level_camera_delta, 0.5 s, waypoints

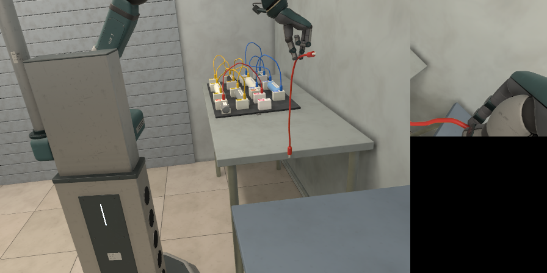R 262 178 986, -1 99 -11, 100 1 2, 0, tips 16 40 126, 17 57 127, 6 44 67. Base. Camera 1371, -4 39 92, 100 10 0

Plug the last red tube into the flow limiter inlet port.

R500475500500500500500t500508497i501488496m500500500 B500500500
